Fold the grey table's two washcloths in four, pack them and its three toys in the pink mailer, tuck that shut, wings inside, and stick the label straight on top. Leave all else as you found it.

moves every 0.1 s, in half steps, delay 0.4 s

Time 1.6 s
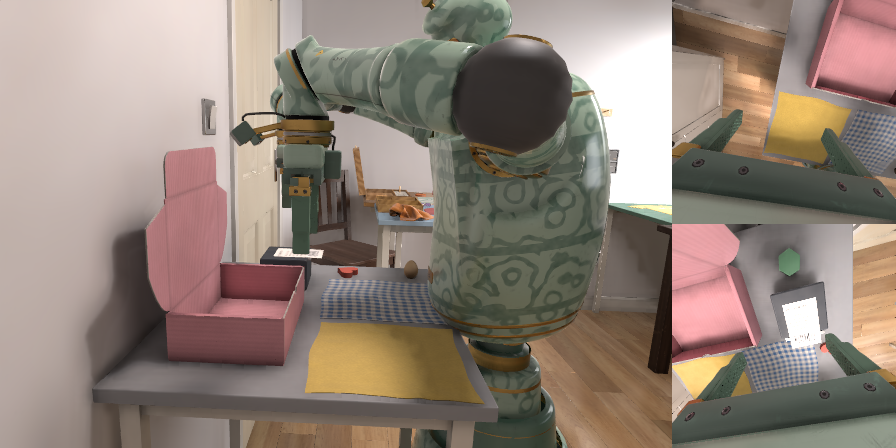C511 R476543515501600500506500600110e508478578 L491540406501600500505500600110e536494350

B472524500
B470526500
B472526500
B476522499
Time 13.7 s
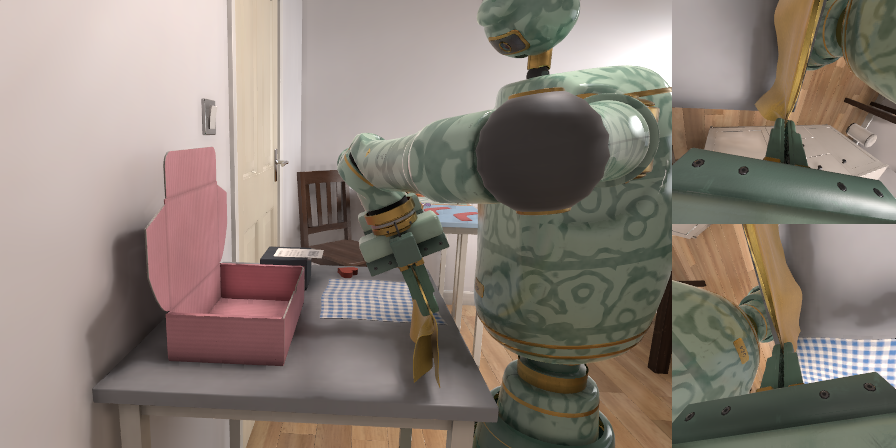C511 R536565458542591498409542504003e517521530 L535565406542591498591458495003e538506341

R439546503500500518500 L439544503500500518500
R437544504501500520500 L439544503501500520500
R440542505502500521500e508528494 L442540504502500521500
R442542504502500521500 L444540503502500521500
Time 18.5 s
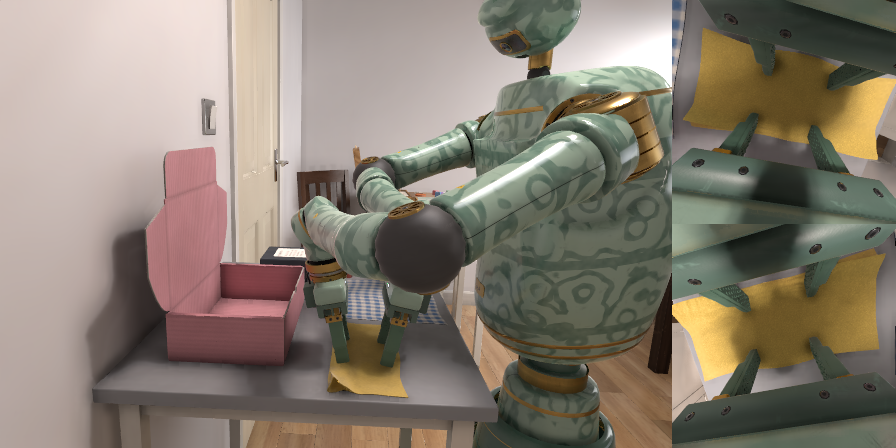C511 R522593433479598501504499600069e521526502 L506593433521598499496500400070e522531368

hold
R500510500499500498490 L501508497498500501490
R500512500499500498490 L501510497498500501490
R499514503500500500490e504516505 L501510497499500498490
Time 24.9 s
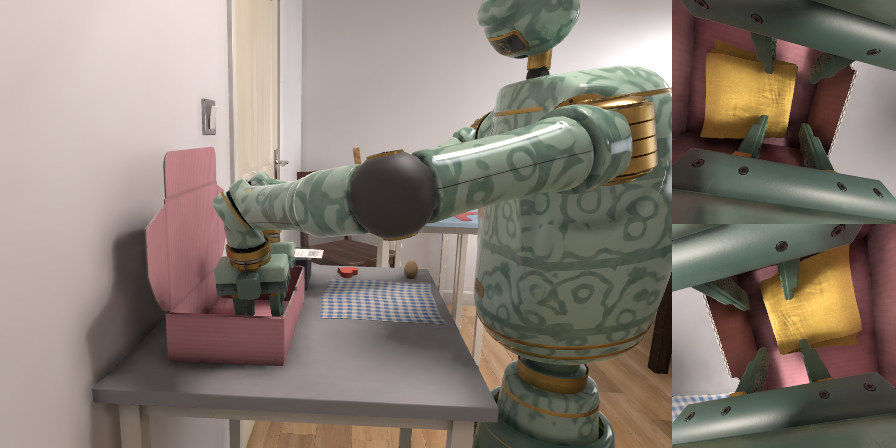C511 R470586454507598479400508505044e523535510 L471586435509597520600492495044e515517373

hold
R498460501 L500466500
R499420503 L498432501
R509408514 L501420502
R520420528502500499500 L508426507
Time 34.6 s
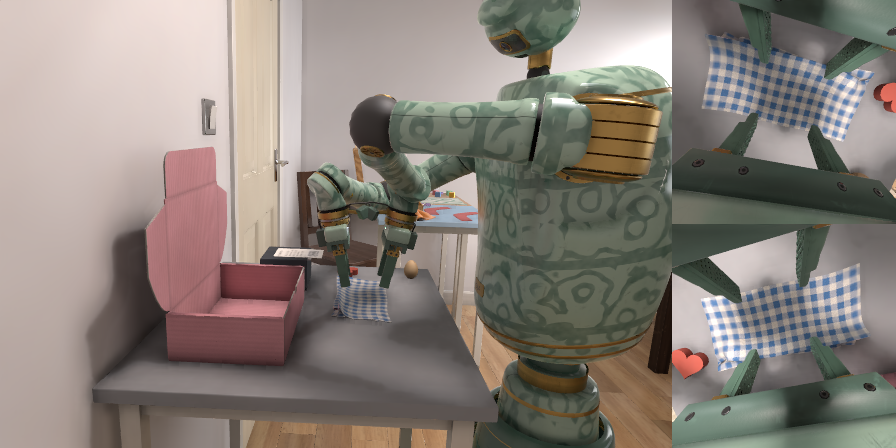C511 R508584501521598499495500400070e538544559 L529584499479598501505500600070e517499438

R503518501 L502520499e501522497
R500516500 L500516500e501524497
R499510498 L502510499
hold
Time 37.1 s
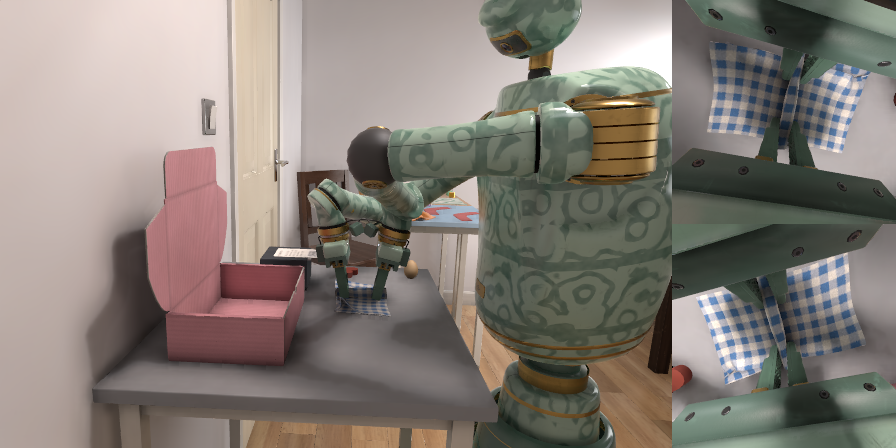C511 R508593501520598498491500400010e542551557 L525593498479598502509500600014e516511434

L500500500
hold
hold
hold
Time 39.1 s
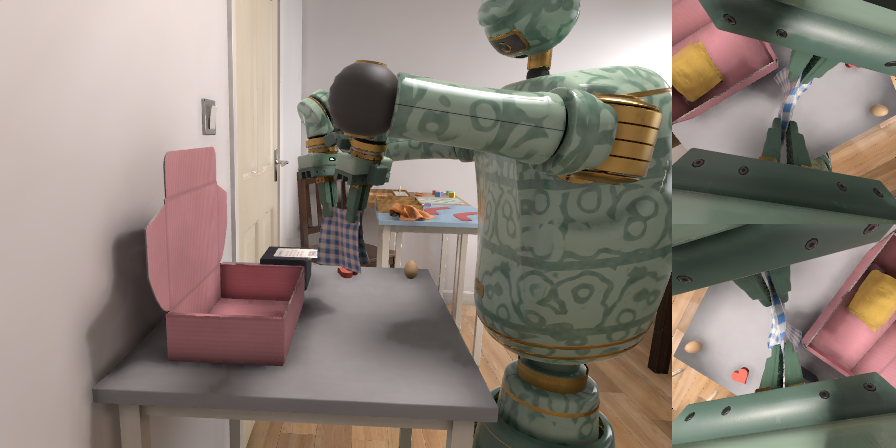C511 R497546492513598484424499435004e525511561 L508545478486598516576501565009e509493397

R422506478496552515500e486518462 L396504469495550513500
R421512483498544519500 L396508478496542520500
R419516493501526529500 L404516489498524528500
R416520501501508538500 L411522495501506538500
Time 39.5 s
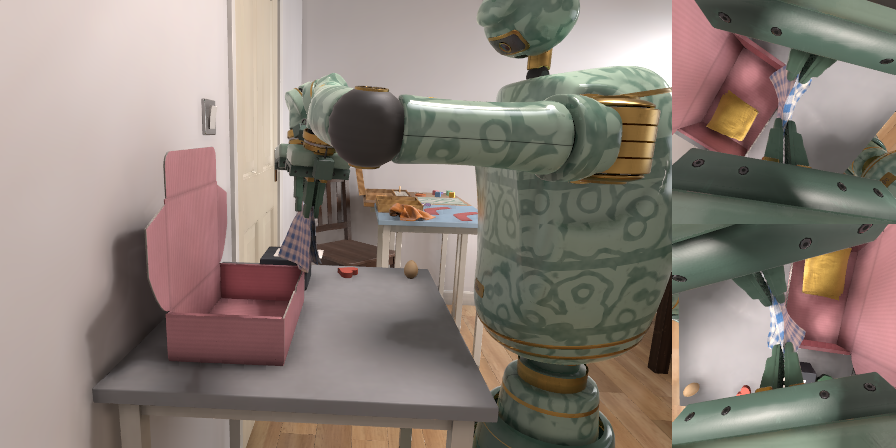C511 R480543486496598479403491479004e521509553 L483543467487597520597509521005e510504388

R418528505502502541500 L418526500500500542500
R425536506502500541500 L424534504500498540500
R443550506502500528500 L444548503502498526500
R465560506 L463560502502500513500
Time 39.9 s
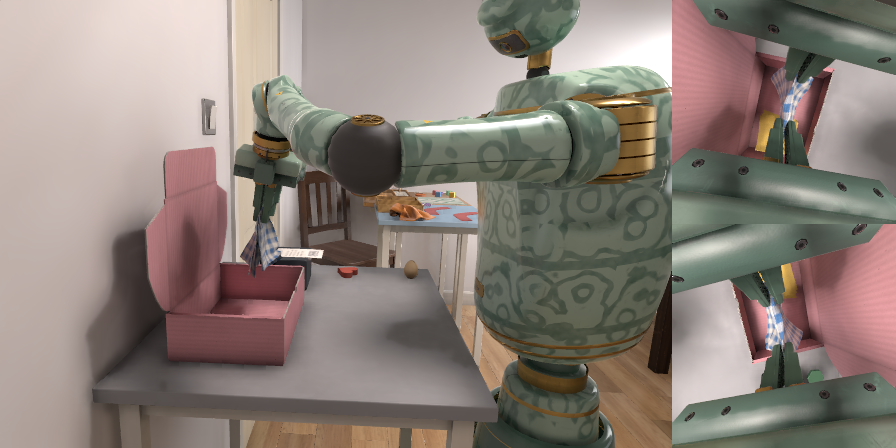C511 R462546482474595480403475505004e519514547 L461546463477595523597525495005e510511391

R479566503 L479566502
R490570503 L489568501
R504570503 L504568500
R517568503 L518566500499498498500
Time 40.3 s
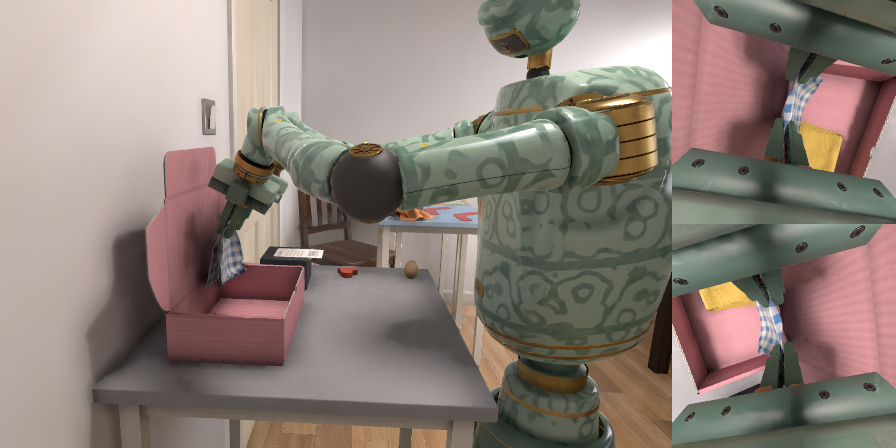C511 R448553482454587481411454505004e520521545 L448553464457587523589545496005e511518392

R535566503500498491500 L533564499499498489500
R547564501501498479500 L548562499499500480500
R556558501499500471500 L556556497498500472500
R563552501499500467500 L563550496498500468500
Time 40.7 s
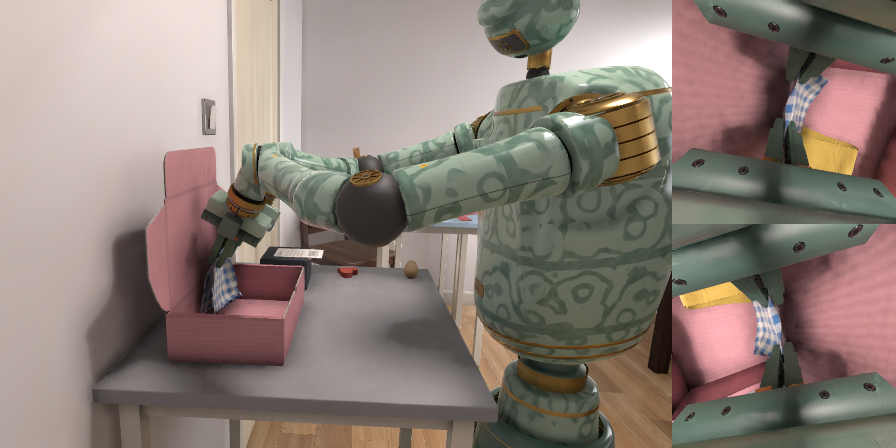C511 R446569483453586481412453505004e523531544 L446569464456586523588547495005e513528393

R565546502501498466500 L565546497498500468500
R563542501502498468500 L561540497498500468500
R546530502501498470500 L543528497497500470500
R526516503499498476526 L526514498497500475526
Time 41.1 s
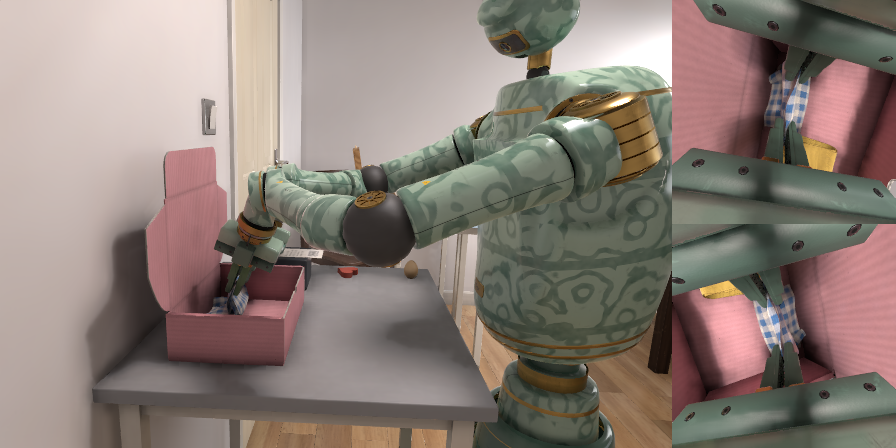C511 R457582482468593480405468505004e525535544 L456582463470593523595532495005e515532392

R520508504499500476500 L520506499498498477500
R521504501499500476520 L521502501498498477540
R520498499499498480500 L521496501499500480500
R517494498499498485500 L518492500499500485500
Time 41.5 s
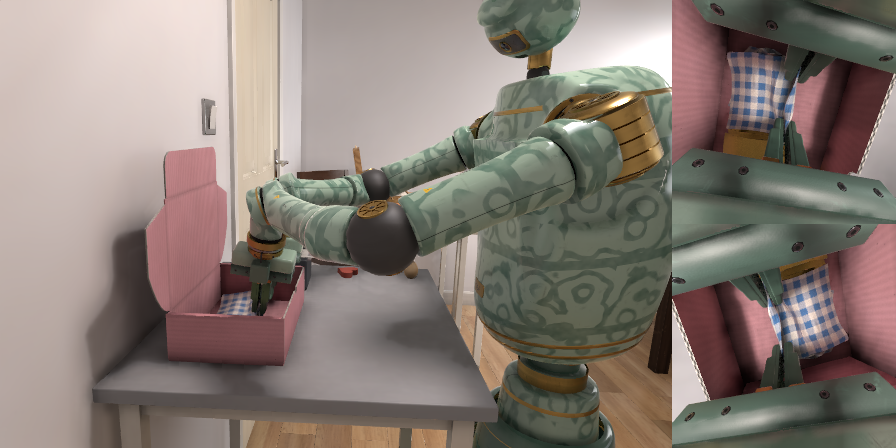C511 R467589482487597480401488505004e525536543 L466589463489597522599512495005e516534393

R513484498500500491500 L511482499498500492500
R507476501501500497500 L506476499
R503482501 L504484500
hold
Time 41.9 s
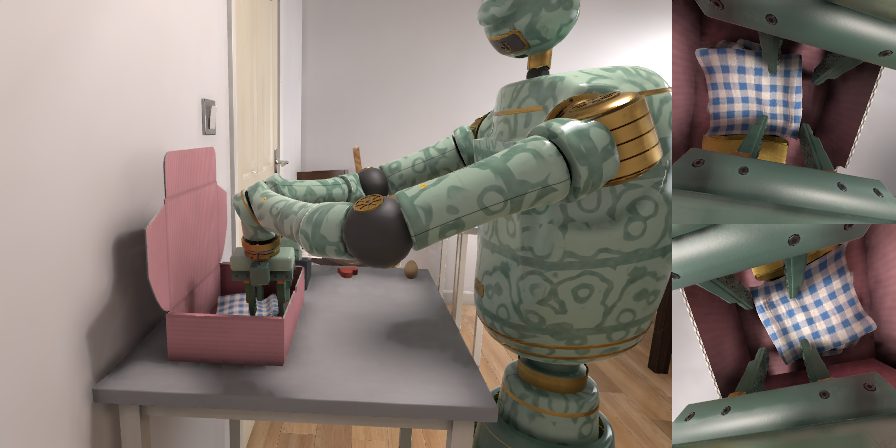C511 R471589482505598478400506505044e523534540 L471589462507597521600494495044e515532397

R502500499 L500498500
L500498500
hold
hold
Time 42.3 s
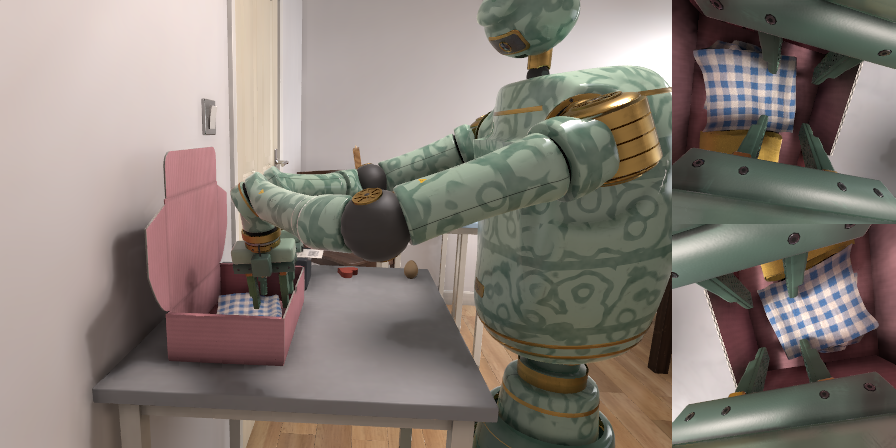C511 R472586482507597479400508505044e523532540 L472586462509597520600492495044e514531397

R500450500 L502450499
R503404505500500500503 L502402495
R515404531496496502500 L496390473505496502500
R530430557494494501504 L490406452512492503500
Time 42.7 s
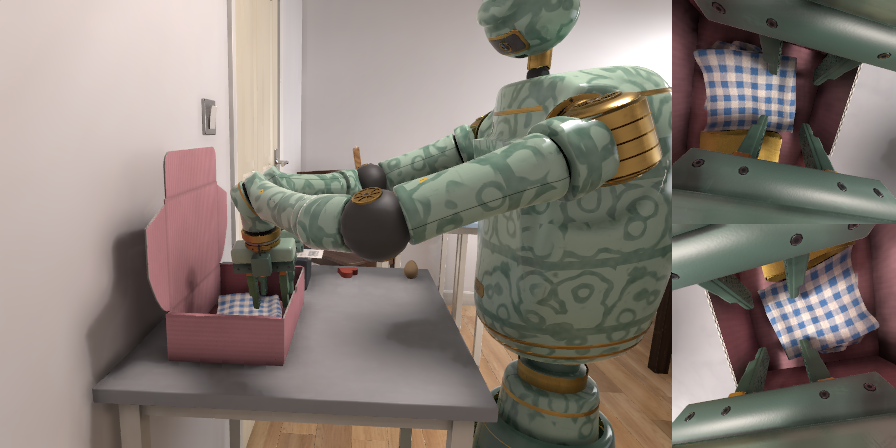C511 R472586482507597479400508505044e523532540 L472586462509597520600492495044e514530397

R539462579491494500500 L481426429520488504500
R546490593489492501505 L474442410525486506503
R550502598487490502500 L473448404526484507500
R551502600487492502503 L472450402526484507500
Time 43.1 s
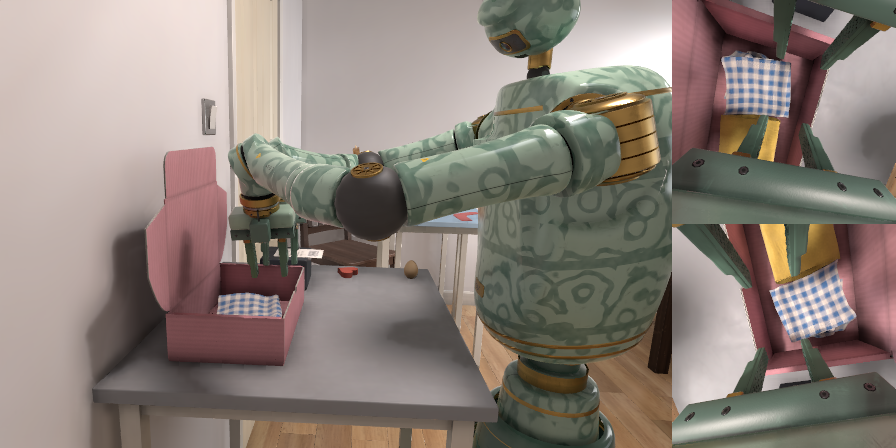C511 R474569486507597477400507503051e522525546 L471567458508597524600493497044e512522392

R551502600487492502500 L473450404525484506500
R551504600487490502505 L473452404525484506500
R549504601489490501500 L473450404525484506500
R549502601489492501504 L471450403527484505503
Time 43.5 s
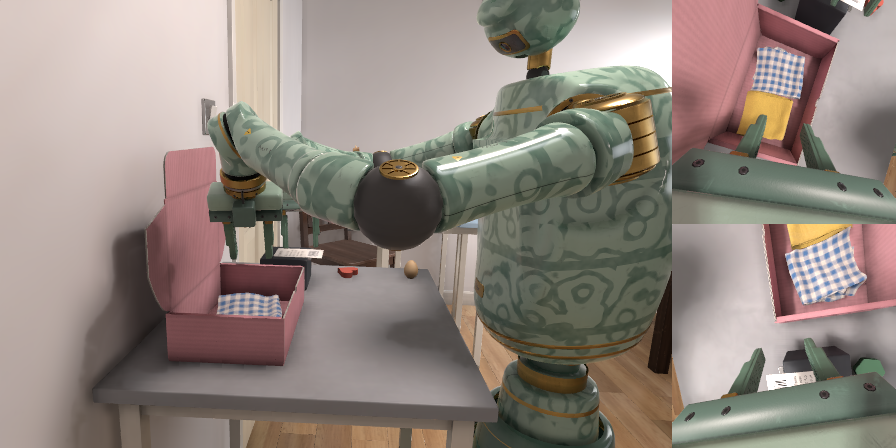C511 R485567509506595468400505496059e537526572 L465552436497590544600498509047e519520367

R548502599489492501500 L464452408528484507500
R548504599487492502504 L453458418526484507500
R550508598487490502500 L427482455516488506500
R549518587487490502500 L411506495
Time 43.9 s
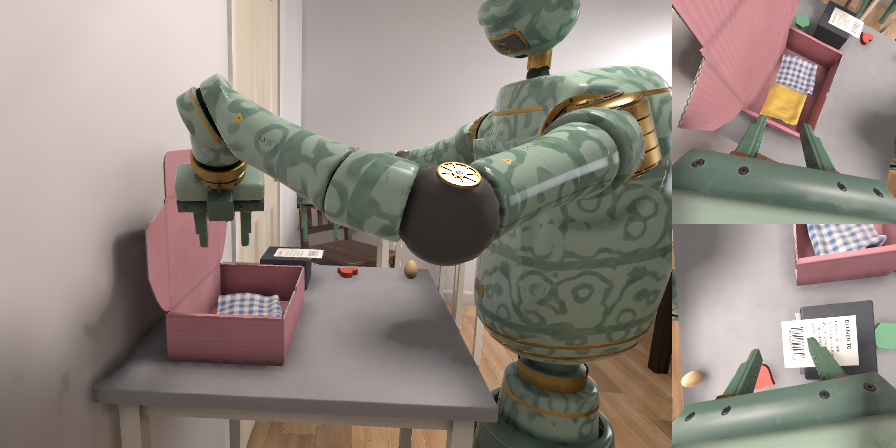C511 R495567529507592461401503490068e550526584 L459543417489581557598500520048e526520356

R537552540491494500500 L440512514500500500500
R524576495
R515550481 L499500498
R506514490
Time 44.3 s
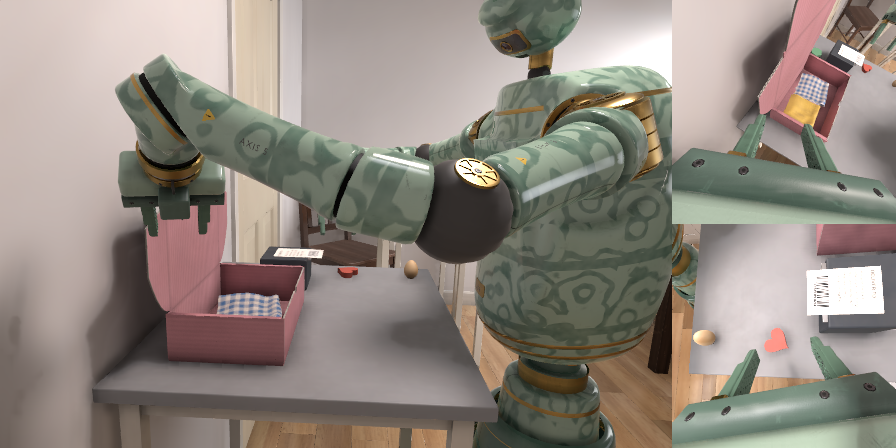C511 R506568550508588453401500483072e569521595 L446537403479570568596500530050e527518354

hold
hold
L501500502
hold
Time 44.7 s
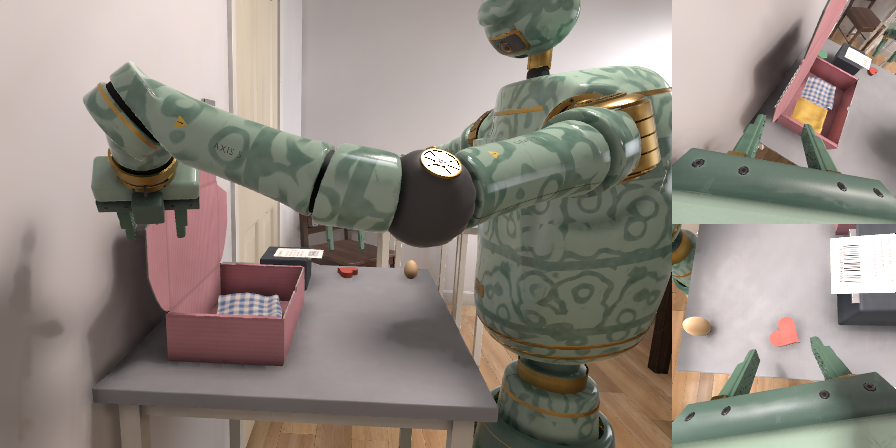C511 R510580551509587451402500481072e574522596 L441538404479570568596500529050e522516361

hold
R502498499 L503498501
L503498501
hold
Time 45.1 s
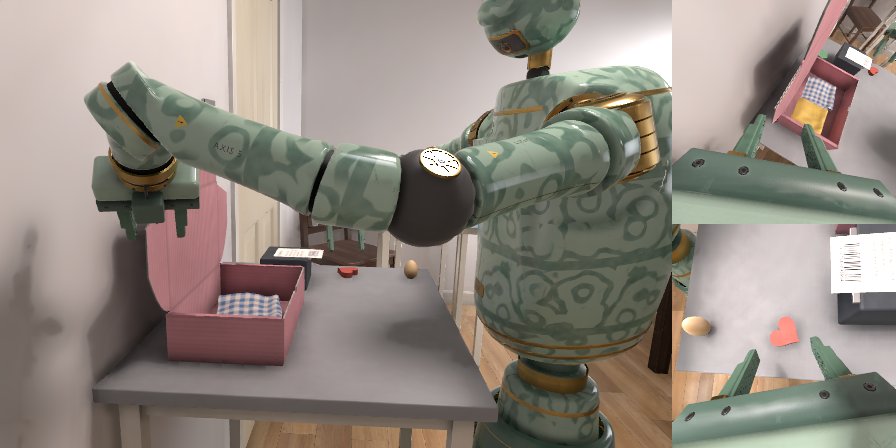C511 R510580551509587451402500481072e574522596 L441538404479571568596500529050e522517361

hold
R504532480
R507562463500498500500
R507562463
R507544472500500500460
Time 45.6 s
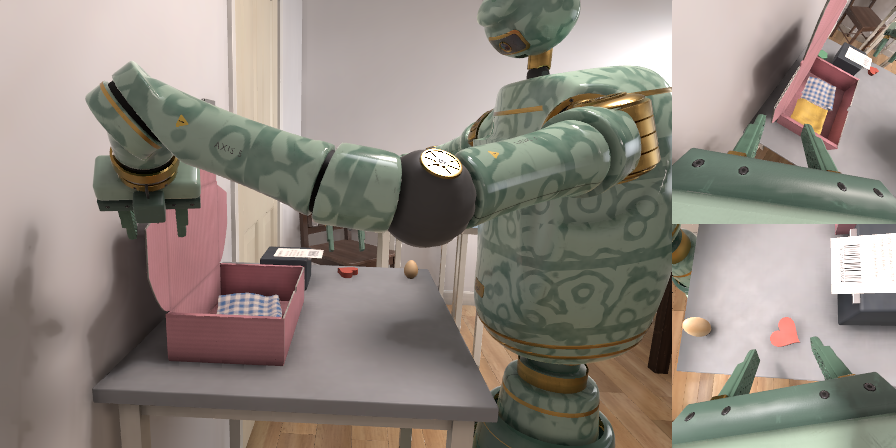C511 R510580551509587451402500481072e574522596 L441538405479571568596500529050e522517361

R505524487501500502460
R503508496501500502460
R500504500500500500490
R500504500500500500490
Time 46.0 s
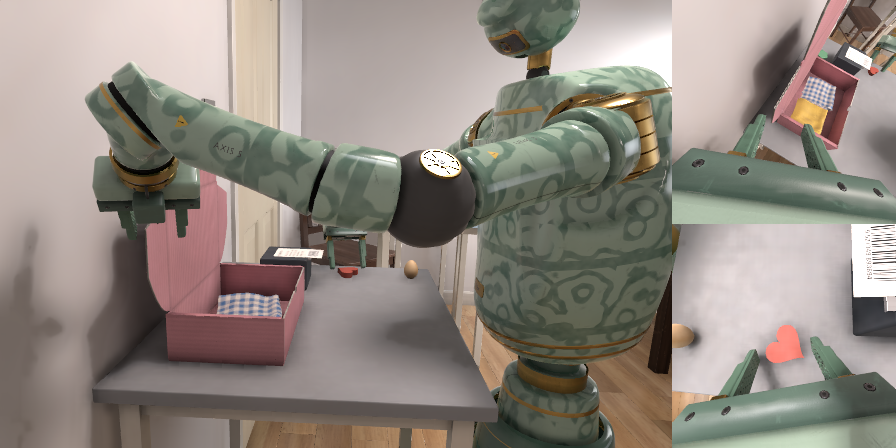C511 R512592544510587451402500480067e573529593 L441538405479571568596500529050e522517361

R500504500501500502490
hold
hold
hold
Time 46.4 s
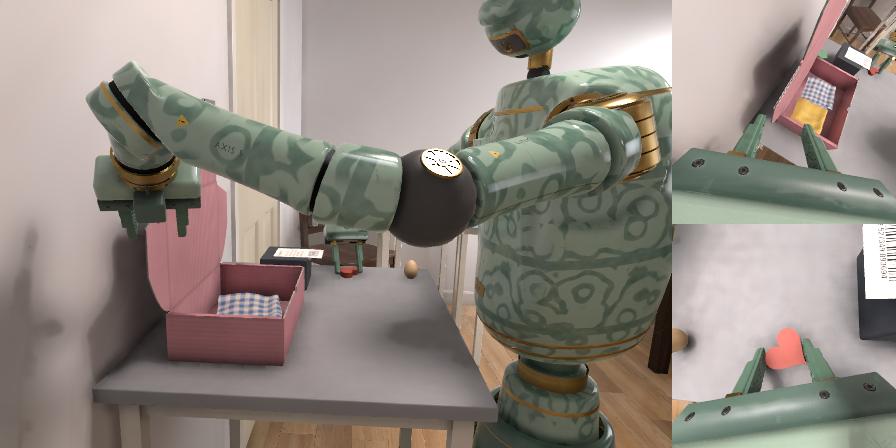C511 R512593543510587451402500480049e573529593 L441538405479571568596500529050e522517361

R496474515
R493444535
R492416548
R490400552
R483400533
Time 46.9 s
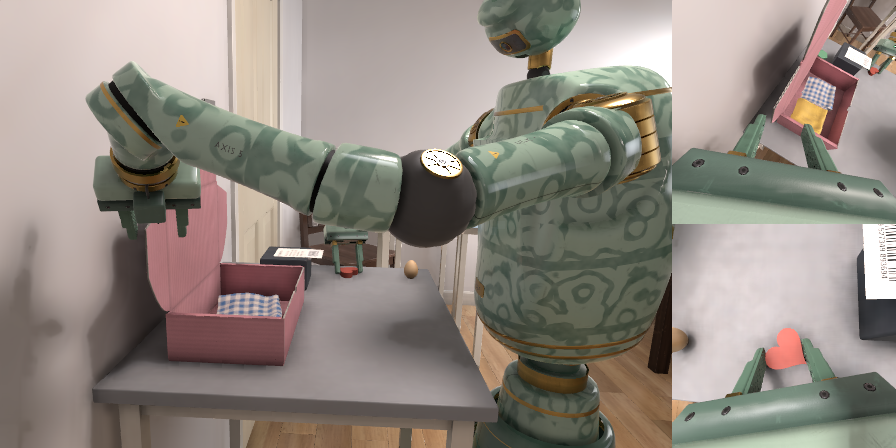C511 R512591545510587451402500480049e573528594 L441538405479571568596500529050e522517361

R474414502499502498500
R465448450499504498500
R461480406500504500500
R460496386500504500500
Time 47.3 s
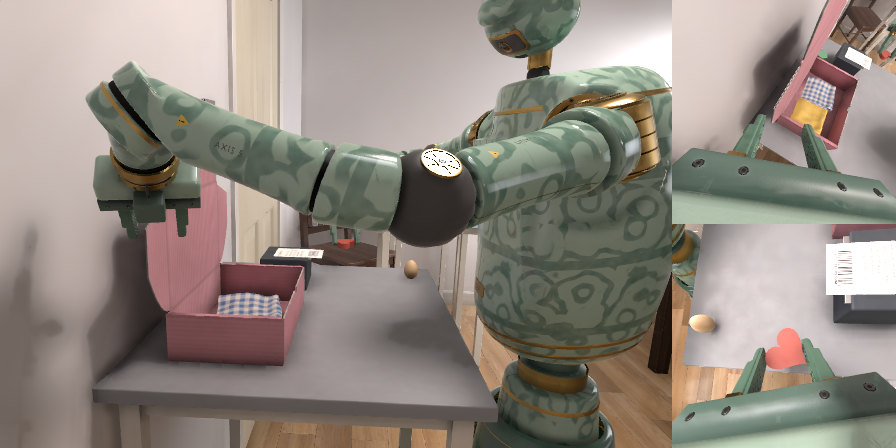C511 R509570554509587451402499481049e574519597 L441538405479571568596500529050e522517361

R459498384498506501500
R460496386498506501500
R460498386499506503500
R458498387499506503500
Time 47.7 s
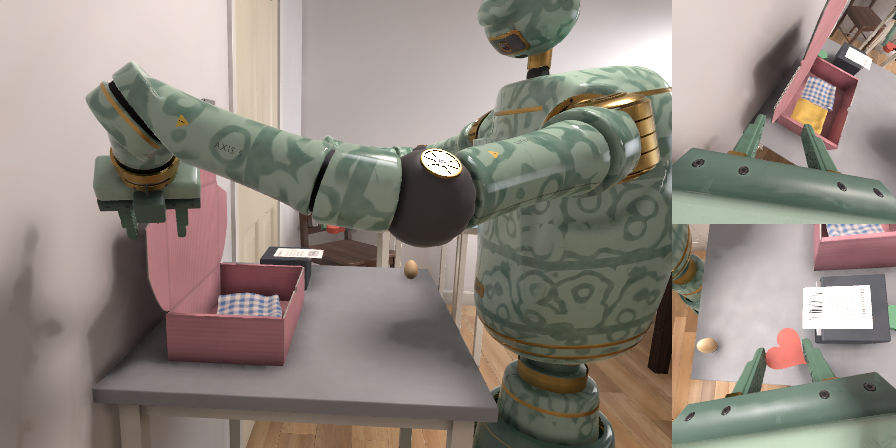C511 R501564540509587451401500483049e566522593 L441538405479571568596500529050e522517361

R458498387500506500500
R460498386500506500500
R460498386
R458498387499504503500
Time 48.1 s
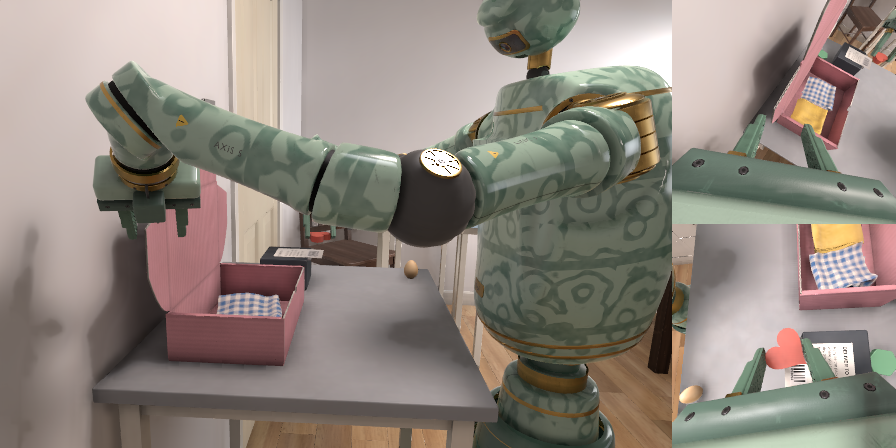C511 R492564515506587451401500487049e550528583 L441538405479571568596500529050e522517361

R457500385499506503500
R459500384498508501500
R458498387
R458500387499506503500
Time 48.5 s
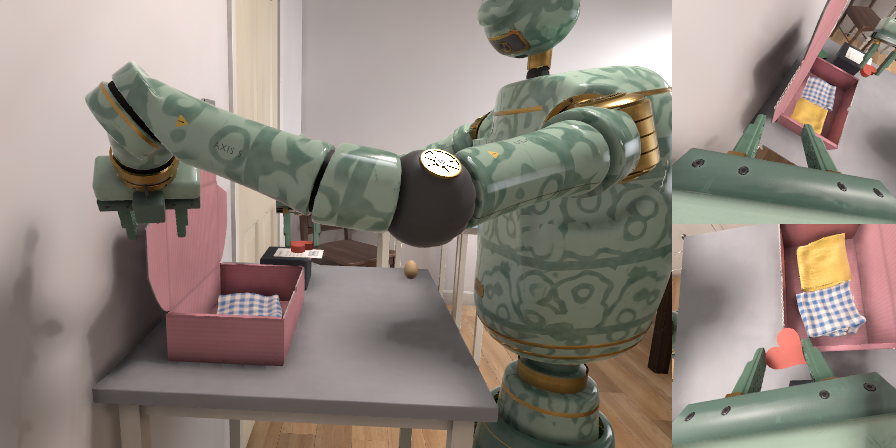C511 R483564490505587451401501490049e534530566 L441538405479571568596500529050e522517361

R459506389499506503500
R463534402499506503500
R471564423
R483590457
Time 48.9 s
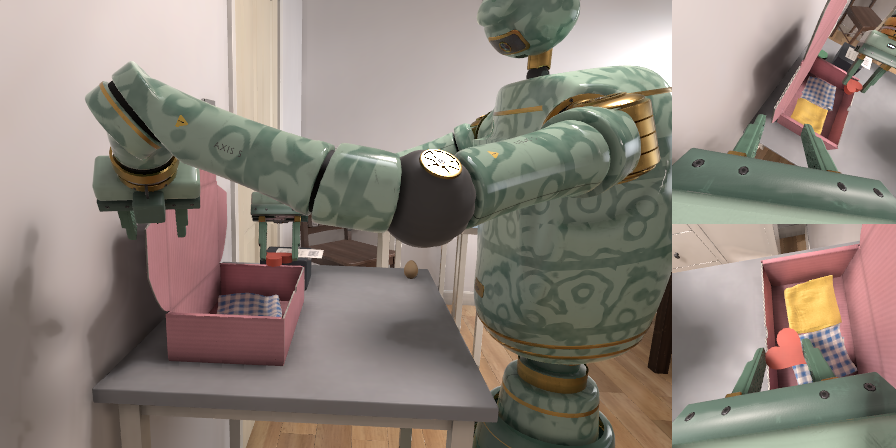C511 R473563464504587450400501494049e523530544 L441538405479571568596500529050e522517361

R493604486500502500500
R498588501
R500560504501502502515
R502532504
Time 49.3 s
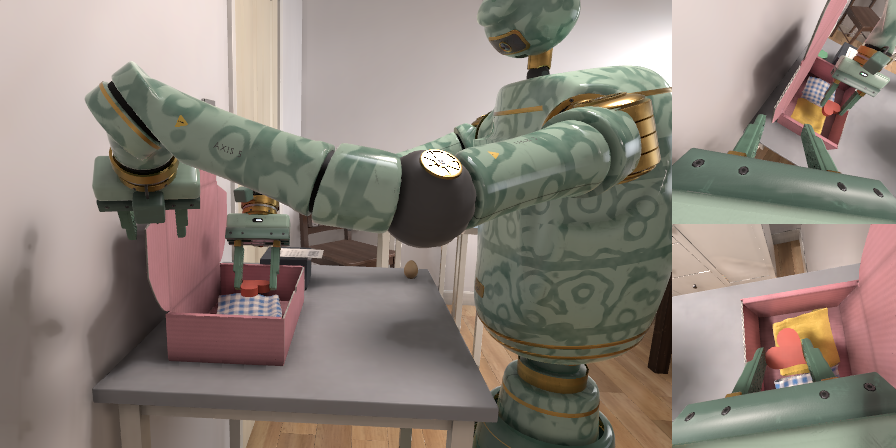C511 R466576444502587450400500497049e520531518 L441538404479571568596500529050e522517361

R502512504
hold
hold
hold
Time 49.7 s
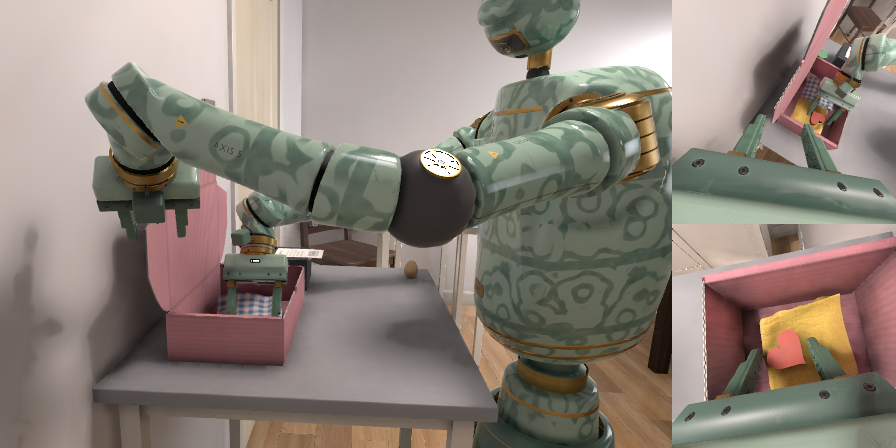C511 R466590443501587450400500498064e522535514 L441538405479571568596500529050e522517361

hold
hold
R501500502
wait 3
R501450502
R502402504
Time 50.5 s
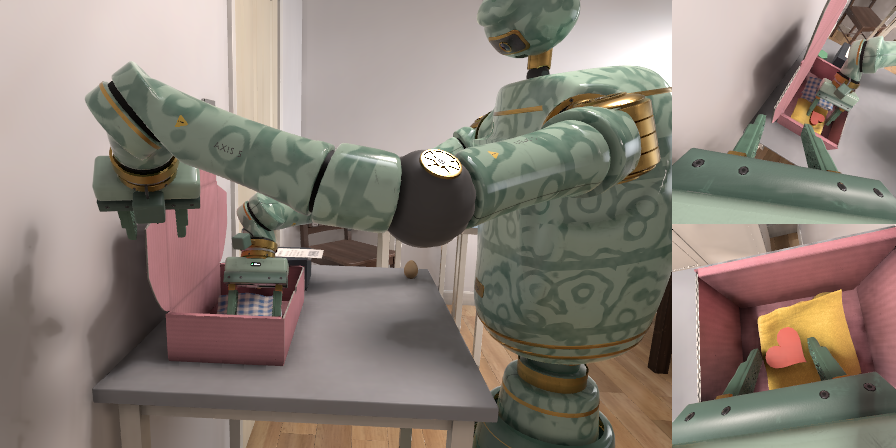C511 R466591444501587451400500498064e523536514 L441538405479571568596500529050e522517361

R502390517502506499500
R500404536504514498503
R498438568505532496500
R496474597506550490505
R496492615507558488500e512490601
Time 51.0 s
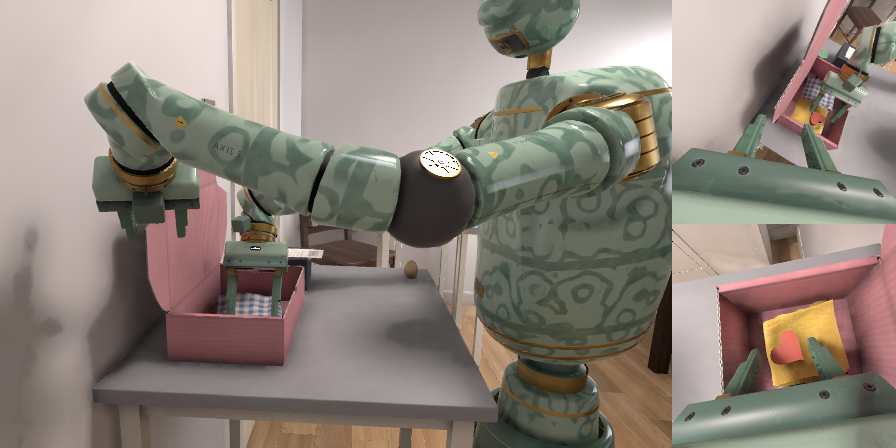C511 R466577445500587451400500499064e520531520 L441538405479571568596500529050e522517361

R498498619510558488507
R498500619510558488500
R499498621510558488500
R500498623510558488500
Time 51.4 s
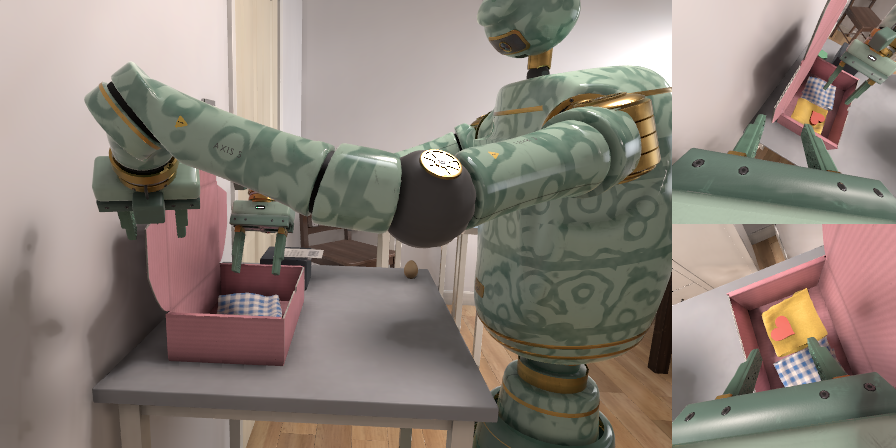C511 R465566458492589455403503522064e520529533 L441538405479571568596500529050e522517361

R500500623508558489503
R501500620508558489500
R498498619510560488500
R486498609510560488500
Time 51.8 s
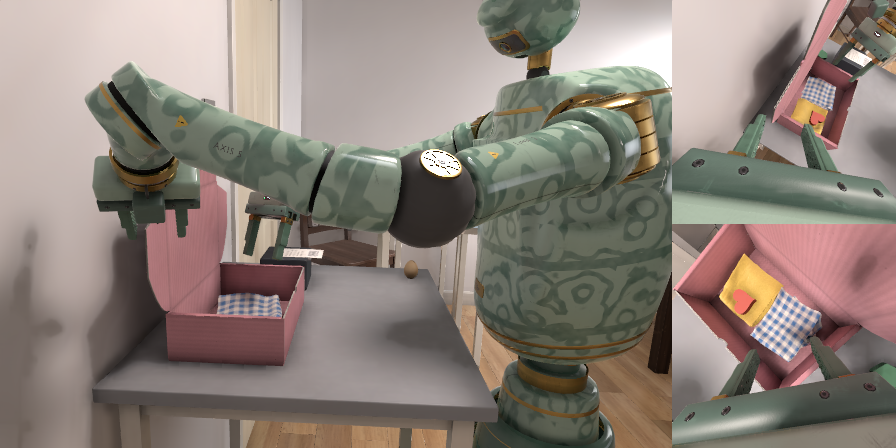C511 R464566484482593467422507563071e524526553 L441538405479571568596500529050e522517361

R471500592510558488500
R445504560510558488500
R424516531511556490500
R432552511508534494500
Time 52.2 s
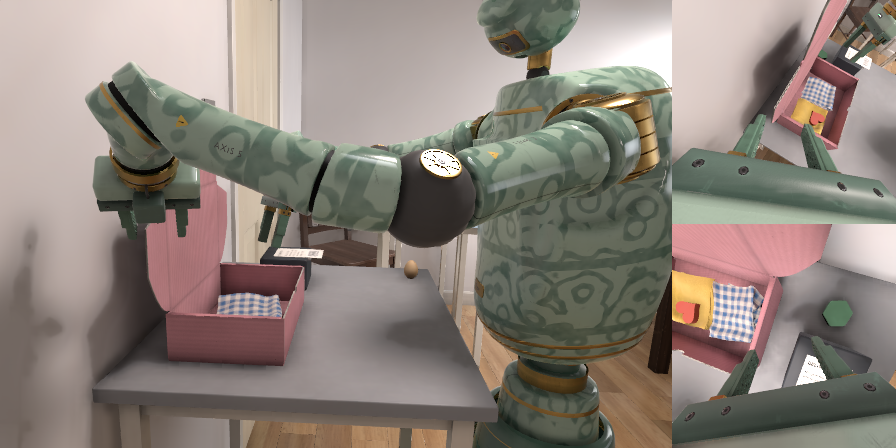C511 R464566511478596483459506591074e531521567 L441538405479571568596500529050e522517361

R454580502504512498500
R479558502
hold
R501500497
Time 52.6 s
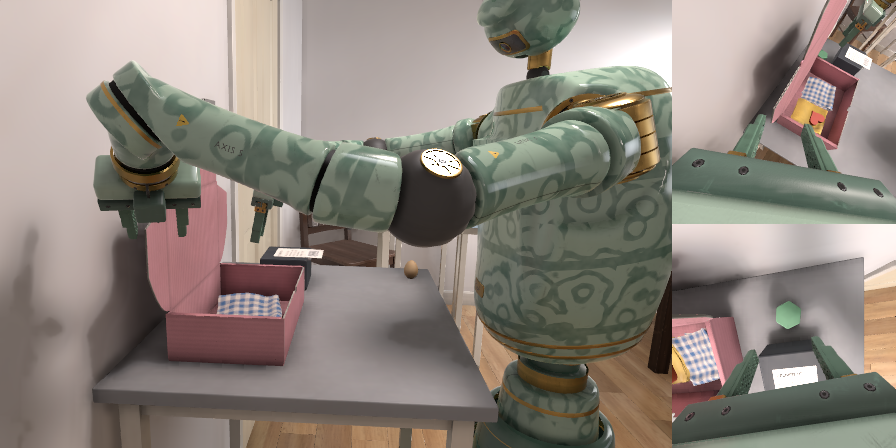C511 R450569526483599500505501600074e524518556 L441538405479571568596500529050e522517361

hold
hold
hold
R493536508
